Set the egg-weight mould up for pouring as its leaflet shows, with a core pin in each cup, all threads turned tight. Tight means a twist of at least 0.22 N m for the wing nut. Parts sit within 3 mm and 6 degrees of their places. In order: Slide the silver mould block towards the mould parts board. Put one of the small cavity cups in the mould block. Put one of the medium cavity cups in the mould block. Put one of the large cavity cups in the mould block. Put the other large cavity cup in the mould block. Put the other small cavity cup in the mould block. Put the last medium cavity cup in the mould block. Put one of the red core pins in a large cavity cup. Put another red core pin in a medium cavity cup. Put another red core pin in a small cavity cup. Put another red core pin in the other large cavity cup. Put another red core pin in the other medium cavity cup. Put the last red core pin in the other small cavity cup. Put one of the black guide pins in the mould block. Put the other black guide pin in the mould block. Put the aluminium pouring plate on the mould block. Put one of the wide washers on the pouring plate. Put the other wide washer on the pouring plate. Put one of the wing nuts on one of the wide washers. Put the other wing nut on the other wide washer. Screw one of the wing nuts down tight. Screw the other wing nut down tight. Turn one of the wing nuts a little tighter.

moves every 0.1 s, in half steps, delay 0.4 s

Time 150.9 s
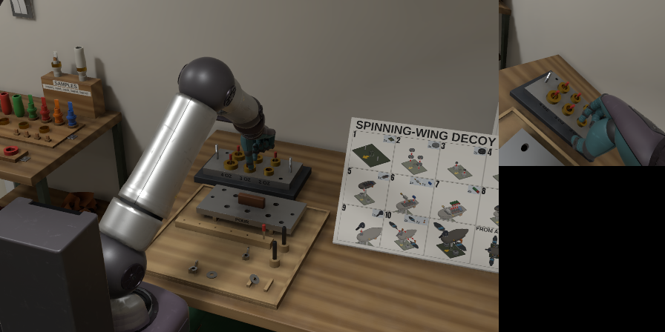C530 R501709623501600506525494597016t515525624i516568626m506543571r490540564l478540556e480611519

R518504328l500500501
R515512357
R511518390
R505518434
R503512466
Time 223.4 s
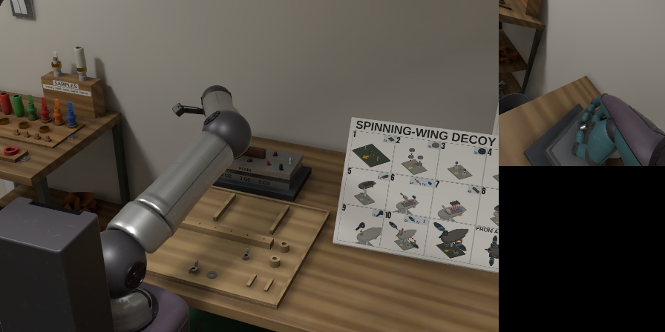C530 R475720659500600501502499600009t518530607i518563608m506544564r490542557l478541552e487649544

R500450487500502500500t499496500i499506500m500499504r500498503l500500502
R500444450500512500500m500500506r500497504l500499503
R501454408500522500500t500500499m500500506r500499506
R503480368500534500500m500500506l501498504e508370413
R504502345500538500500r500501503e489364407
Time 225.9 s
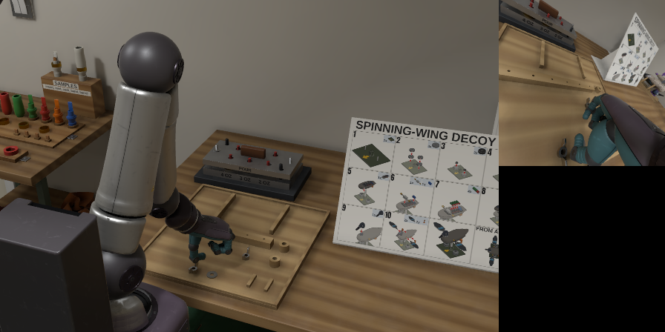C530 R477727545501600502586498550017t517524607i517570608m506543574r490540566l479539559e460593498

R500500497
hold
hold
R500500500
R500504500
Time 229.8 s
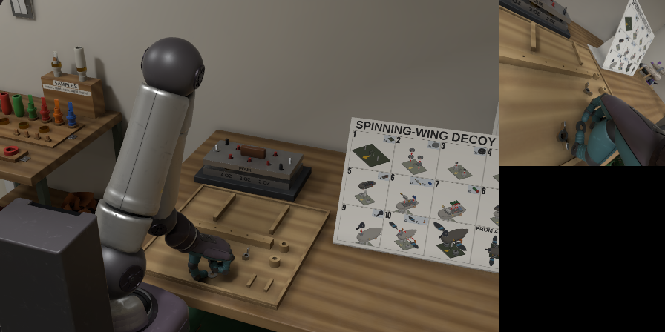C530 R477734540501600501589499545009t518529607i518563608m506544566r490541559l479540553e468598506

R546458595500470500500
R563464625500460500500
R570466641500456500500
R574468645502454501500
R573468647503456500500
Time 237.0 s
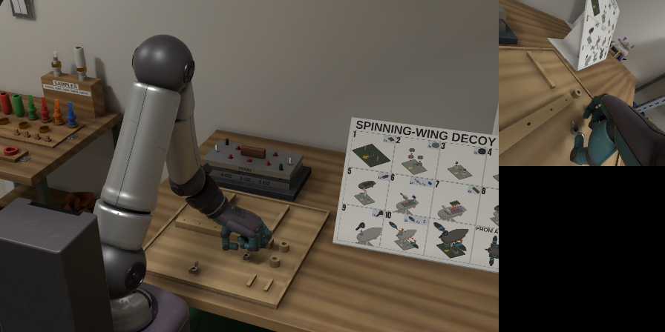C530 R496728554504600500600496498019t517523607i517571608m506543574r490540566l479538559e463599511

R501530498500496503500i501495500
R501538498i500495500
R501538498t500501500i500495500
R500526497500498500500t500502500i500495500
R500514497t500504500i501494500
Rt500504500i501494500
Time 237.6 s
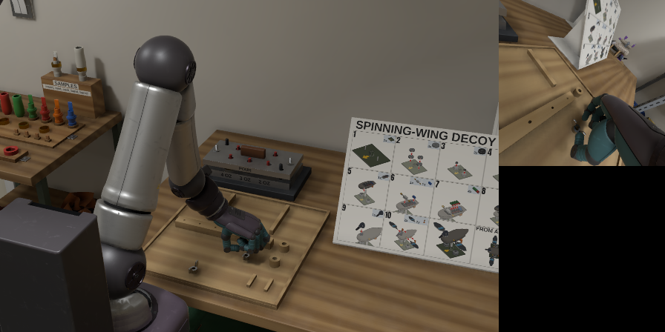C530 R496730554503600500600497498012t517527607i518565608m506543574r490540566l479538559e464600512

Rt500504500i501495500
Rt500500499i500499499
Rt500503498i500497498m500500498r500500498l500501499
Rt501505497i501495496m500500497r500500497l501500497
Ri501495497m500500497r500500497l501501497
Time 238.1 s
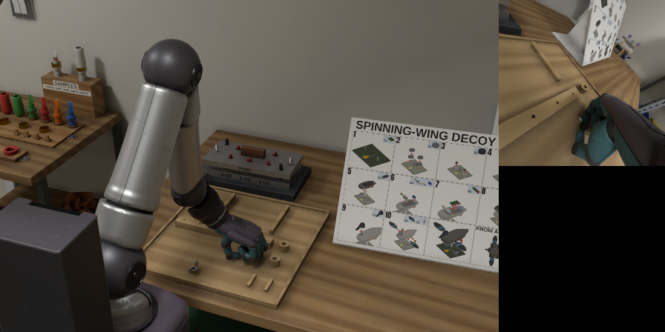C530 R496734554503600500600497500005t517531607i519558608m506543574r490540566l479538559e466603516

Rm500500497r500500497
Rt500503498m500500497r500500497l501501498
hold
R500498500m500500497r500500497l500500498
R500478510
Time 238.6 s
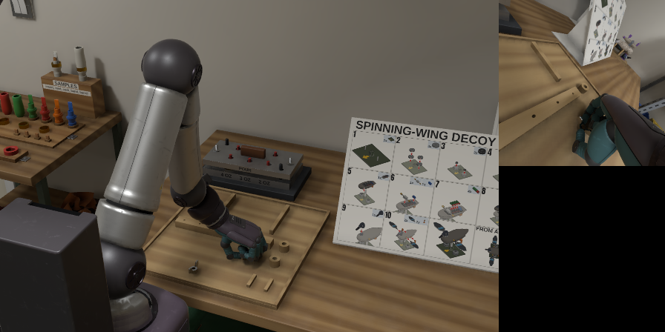C530 R496734554503600500600497500003t518533606i519558608m506544571r490540563l479539557e466603516

R494456529500494500500m500500497r500501497l500500498
R487444572500478500500
R479446613500458500500m500500497r500501498l500501498
R471456648500444500500
R468462666500440500500e511518525
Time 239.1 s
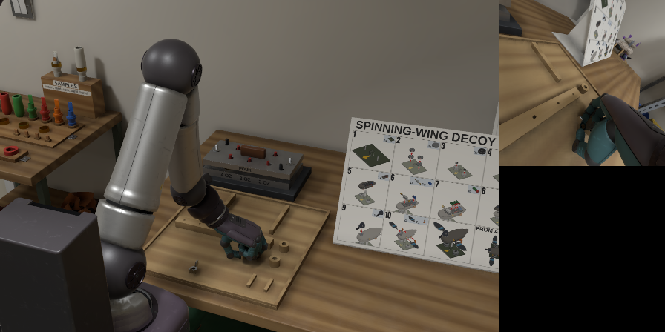C530 R496733555503600500600497500003t518533606i519558608m506544567r490540559l479540554e466603516

R465466674500438500500m500501499r500501499l500501499e517526535
R466468675502438501500e524532540
R466468675503438500500e525538545
R466468675503438500500r499502499e529544550
R466468675503440500500e533552554
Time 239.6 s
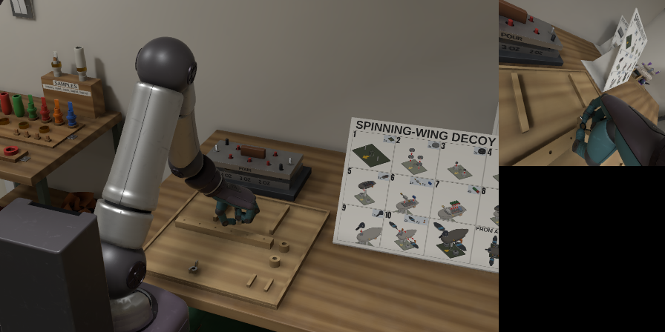C530 R491724579503600500596497529003t518533606i519558608m506544563r490541557l478541551e464601515

R466468675503440500500e540562559
R466468675503440500500e544574563
R468468676503438500500e547590565
R469468675502438501500e545604571
R470472668502440501500e537618575
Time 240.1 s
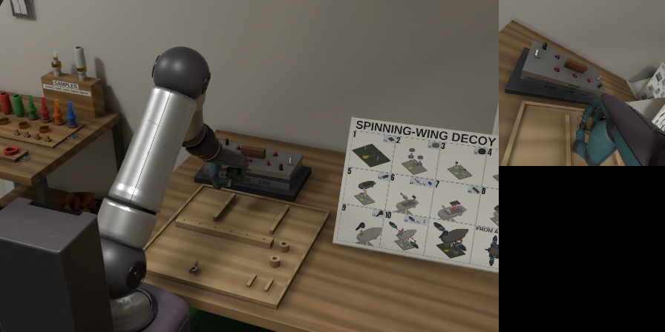C530 R484718613502600501576498565004t518533606i519558608m506545563r490543556l478542551e469609524

R476484641502448501500e528618570
R481498607503456500500
R492506563503472500500
R496504530503484500500
hold
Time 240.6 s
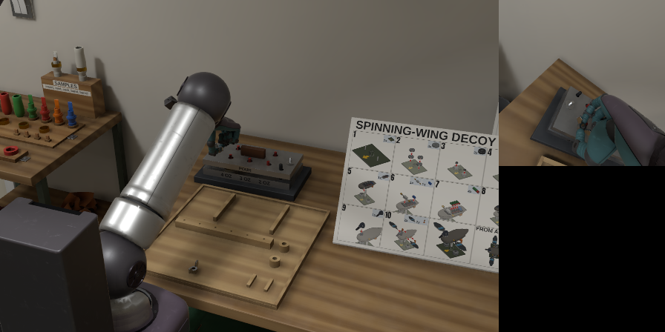C530 R477713648501600501544498590004t518533606i519558608m506545563r490543556l478542551e477626537

hold
hold
R501500498
hold
R503498497500500497500
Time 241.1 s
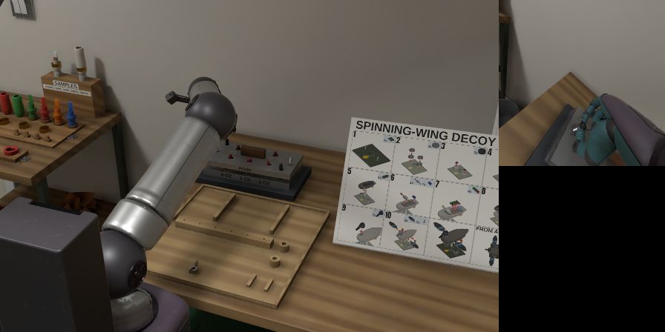C530 R475713659501600502529497596004t518533606i519558608m506545563r490543556l478542551e480639544

R503498497499500492500
R503502497
R500508497
R501512498t499502498
R500514497
R500514497
R500514497
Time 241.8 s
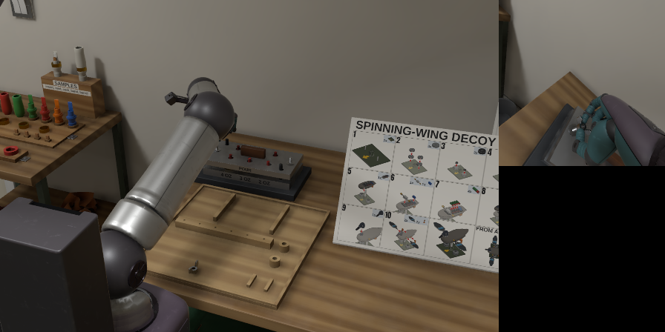C530 R476713659504600502528497596004t518533606i519558608m506545563r490543556l478542551e479639545

R500514497
R500514497
hold
hold
R500500497
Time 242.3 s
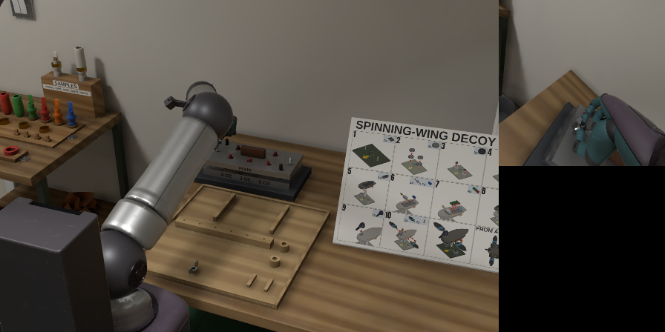C530 R476716659505600502528496596004t518533606i519558608m506545563r490543556l478542551e478640545

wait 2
Rt499501499i500497498
R500498497t500500501i500499500
Rt500497501i500502500
R500492497t500495500i500504500
R501470496t499490499i499512499m500499503r500499502l500499501
R500444487500502500500t499492501m500499506r501496504l501498505
R496440445500518500500t500496500i499507500m500500506r500499505l500499504e495432462
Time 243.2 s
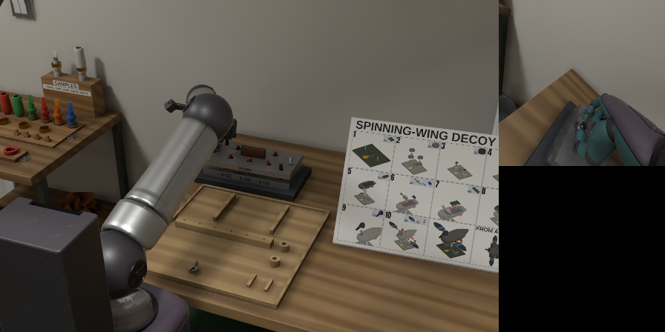C530 R476718659505600502528496596004t518532607i518559608m506545563r490543556l478542551e478640546

R492456397500534500500t500499500m500500506r500499503l501498504e483394439
R489484353500548500500m500500506r500501504l501499504e469374425
R490504328500556503500r500500504l501499504e453376422
R489520319500560503500e445390426
R489526316500560503500r500500502e441406430
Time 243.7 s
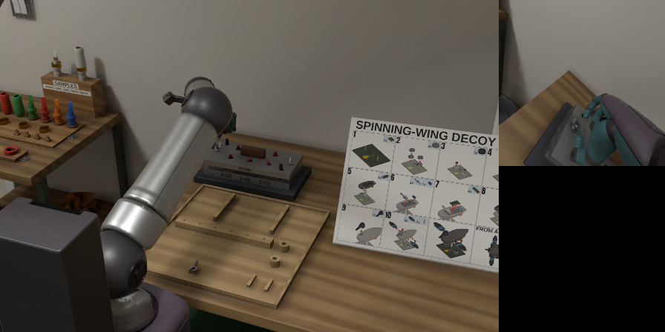C530 R475711655505600502532497595020t517523607i517571607m506544569r490541560l478540555e478636544

R489528316500560500500e442422436
R489528316500560500500r500499501l500500501
R489528316500560500500r500499501
R489526316500560503500
R489528316500560503500
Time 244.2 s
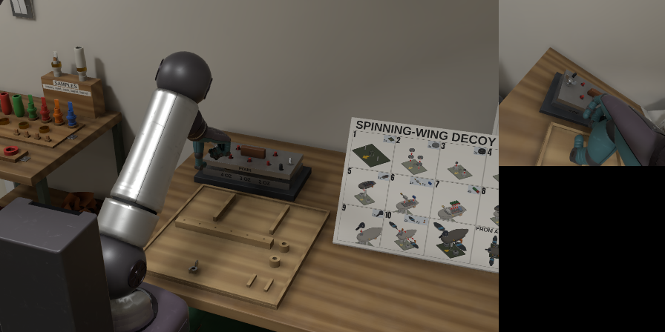C530 R473713623504600501564496577020t517523606i517571608m506544574r490541565l479539559e470613529

R487528318500560500500e467466455
R486528317500560500500e472472459
R485528318500560500500e477476462
R486526319500560500500
R485528327500558500500
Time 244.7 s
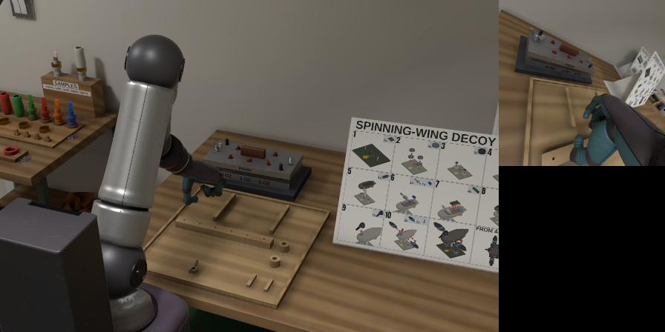C530 R470718588503600501589497545020t517523606i517571608m506544574r490540566l479539560e459601517

R489532353500552500500
R492534387500544500500
R495528431
R498516465499516502500
hold
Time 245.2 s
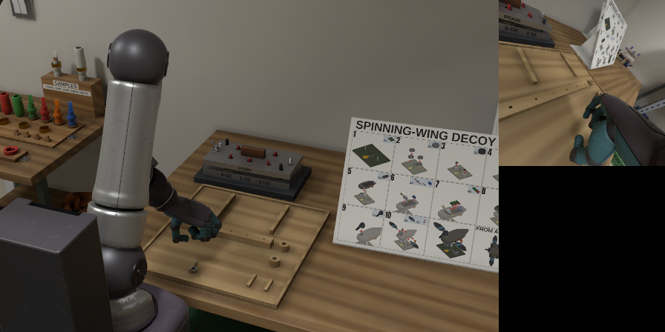C530 R468724554504600501600496507020t517523606i517571608m506544574r490540566l479539560e454596509

hold
R500500497
hold
R500502497t500505500i500495500
R501514498500502500500
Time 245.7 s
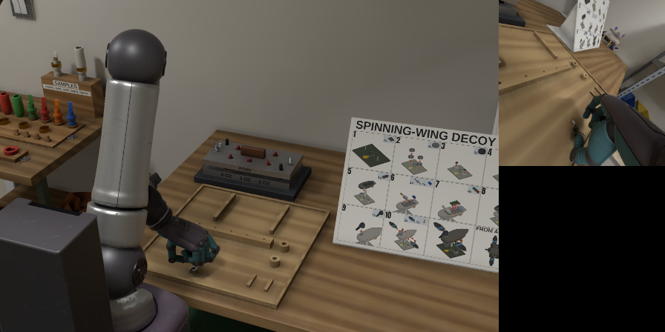C530 R467728542503600500600497491020t517523606i517571608m506544574r490540566l479539560e453596511

R501528498i500495500
R501538498i501495500
R500538497500502500500t501501500i501495500
R500528497t501502500i501495500
Rt500503500i500495500
Rt500504500i500495500
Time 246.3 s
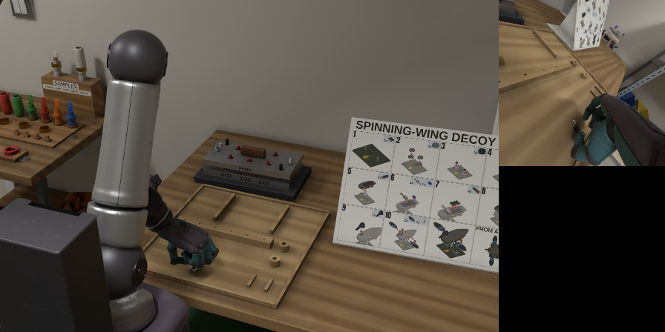C530 R467729542503600500599497490013t517527606i517566608m506544574r490540566l479539560e453598513

Rt500504500i500495500
Rt500501500i500499500
Rt500501499i500498499l500500499
Rt501503498i501496498m500500497r500500497l501500498
Rt501504498i501495497l501500497
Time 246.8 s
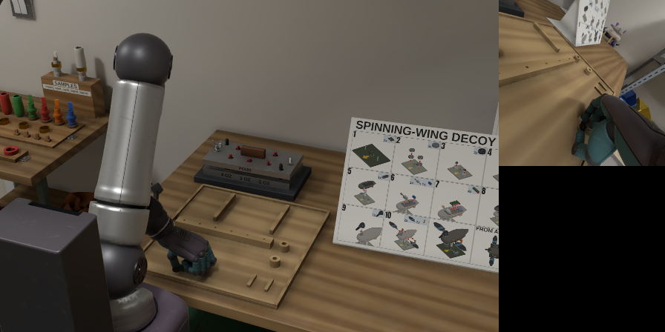C530 R467734542503600500599497490006t517530606i518559608m507544574r490540566l479539560e454601519

Rm500500497r500500497
Rt500505498i501494497m500500497r500500497l501501497
Rm500500497r500500497
R501498498m500500497r500500497l500500498
R508484509500498500500m500500497r500500497l500500498
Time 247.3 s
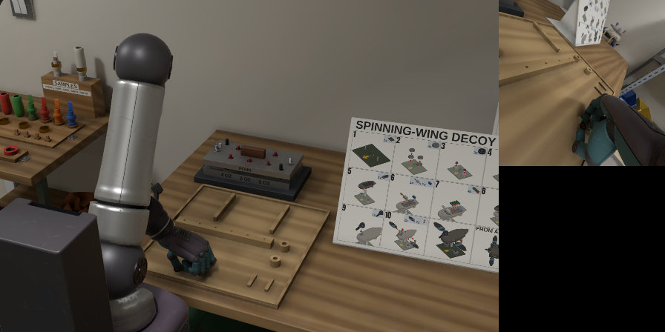C530 R467735542503600500599497490004t518532606i519558608m507544572r490540564l479539558e454601519

R519468527500496500500
R540458562500490500500i501493497m500500497r500501498l500501498e516486469
R560458594500486500500e527494481
R576464621500482500500e535506498
R586468634500480500500m500501498r499501499l500501499e538514511
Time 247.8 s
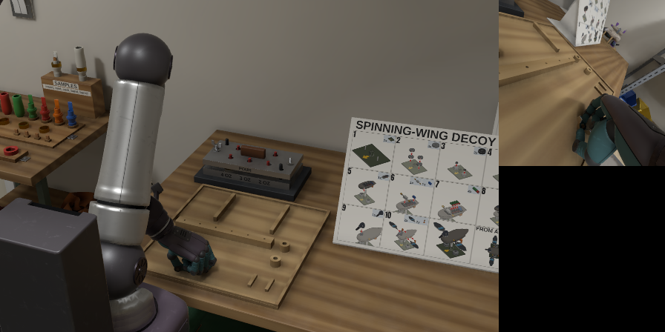C530 R467734543503600500599497490003t518533606i518559608m507544567r490540559l479539554e454601519

R590468639501478498500e539522519
R591468641501478498500e539526525
R591468641501478498500t499504498r500501499l500501499e543532530
R590468642503478500500e544536534
R588468641503478500500e546542538
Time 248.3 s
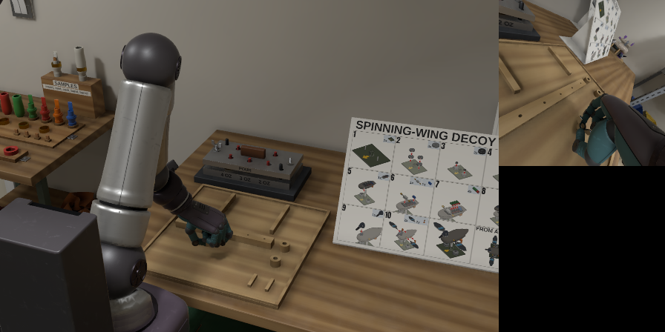C530 R478727560503600499600497499003t518533606i518558608m507544564r490541557l479540552e459600516

R588468641503480500500e548548540
R588468641501480498500e548556545
R588468641501480498500e550564549
R588468641501478498500
R588470641503478500500
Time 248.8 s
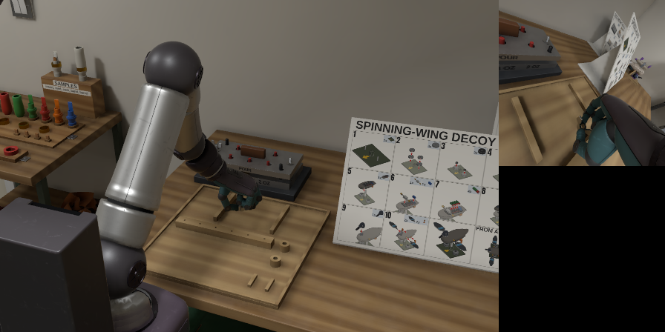C530 R495721588503600500599497513004t517533606i518558608m507545563r490542556l478542551e467606521

R587470640503478500500
R583472634503480500500
R569484612503482500500
R552498585503484500500
R530506551
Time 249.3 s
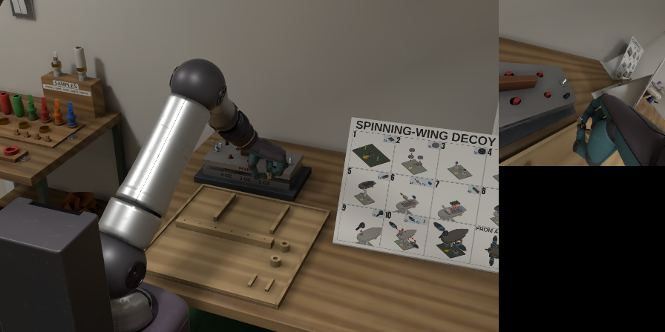C530 R512715616503600500596497527004t517533606i518558608m507545563r490542556l478542551e477618530

hold
hold
hold
R500498500500500500500
hold
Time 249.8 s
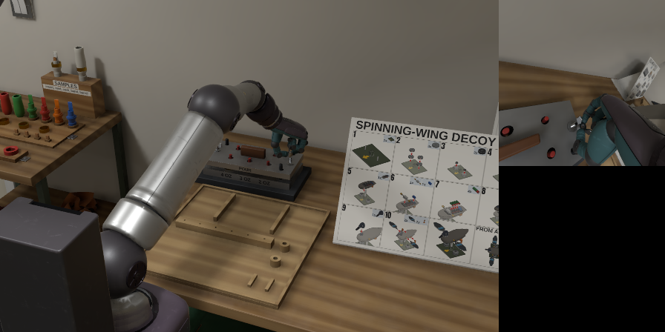C530 R525713637503600501592497538004t517533606i518558608m507545563r490542556l478542551e482634540

hold
hold
hold
R498498496
R498500496500500497500e504506501
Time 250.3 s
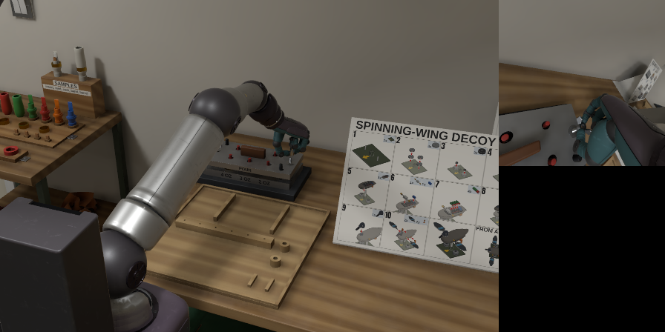C530 R526713638503600501592497539004t517533606i518558608m507545563r490542556l478542551e482636541

R498504496
R500508497
R500512497
R500514497
R500514497
R500516497
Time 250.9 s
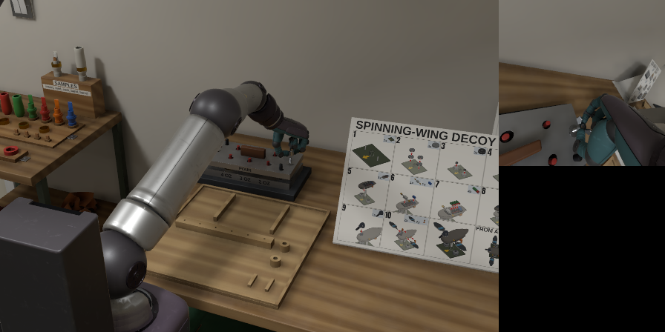C530 R526714638504600501592496539004t517533606i518558608m507545563r490542556l478542551e482636541

R500514497
R500514497
hold
R500504497
hold
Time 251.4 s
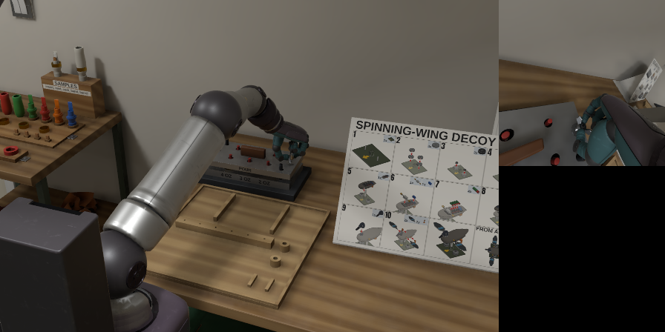C530 R526717638504600501592496539004t517533606i518558608m507545563r490542556l478542551e483637542

hold
Rt500502499i501496498
R500500497t500500501i500499500
R500498497t500497501i500502500
R500496497t500495500i499504500
R500486497t499489499i499512499m500499503r500499502l500499501
R500472497t498483505i497523504m500499507r500497503l501497503
R500462497t498483513i497526516m500498507r500499506l500499504
R500458497499498502500t501480516i499518516m500500506r500500504l500499503
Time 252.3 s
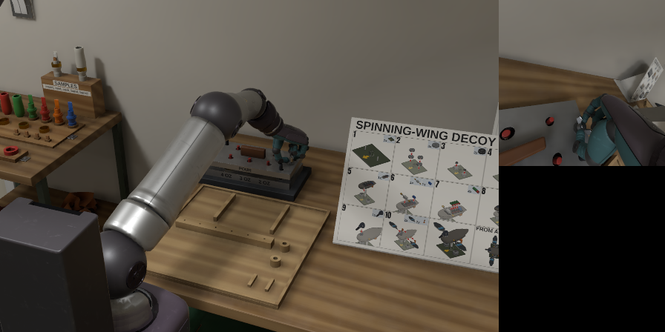C530 R526718638504600501592496539006t517531607i518560608m507545563r490542556l478542551e483638542

R498464493498494506500t500488511m500500505r500500503l500501504
R495470488495488509500t500493505i501503503r500500502l501499504
R491478482495484512500t500498501r500500502l501499504
R488482480494482513500t499499500r500500502
R488482480493482515500r500500502
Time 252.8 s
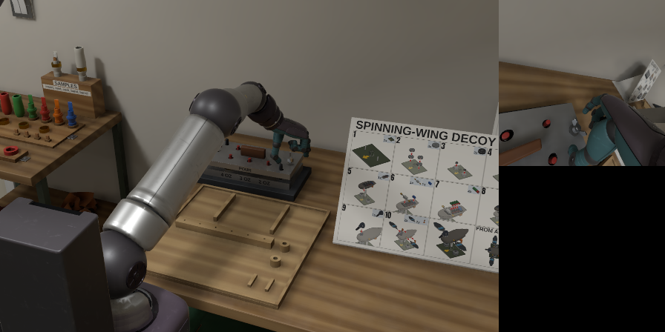C530 R526713638504600501592496539046t516506622i515590624m507543571r490540562l478540555e482636541

R488482480493482515500r500500502
R488482480493480515500
R488484480493480515500
R488484480493480515500
R487484481491482514500
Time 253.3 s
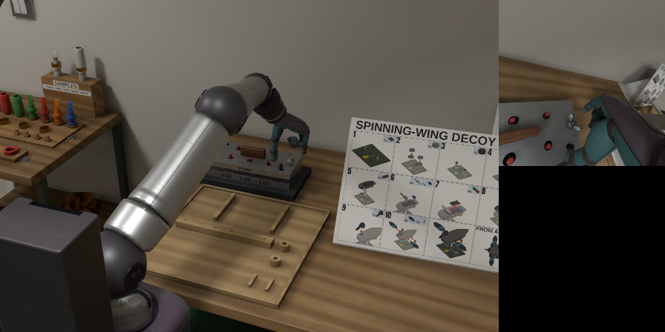C530 R524709635496600497587505549051t515502624i516593626m507543574r490540565l479539560e485633537

hold
R495492491496492505500
hold
hold
hold
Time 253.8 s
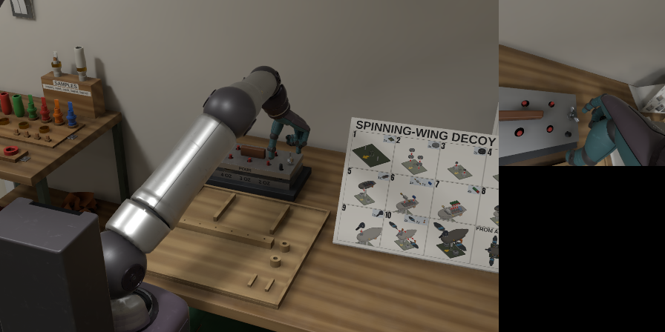C530 R521706631487599490579516559051t515502624i516593626m507543574r490540566l479539560e489632533

hold
R500512497
R500524497
R500534497
R498532496
R490522487
R481510479e504488485
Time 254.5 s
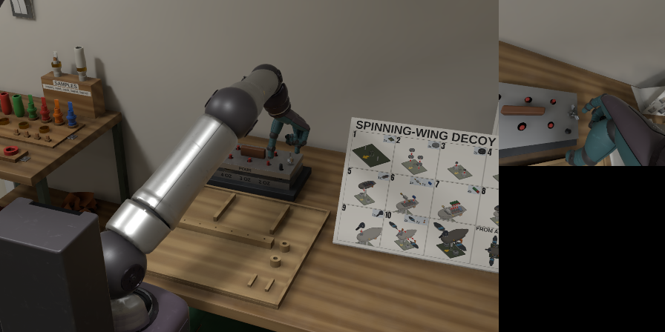C530 R521705631486598489578518561051t515502624i516593626m507543574r490540566l479539560e490632532

R469502477
R459500484
R452498507i499499499
R454500530
R475498549i501494500
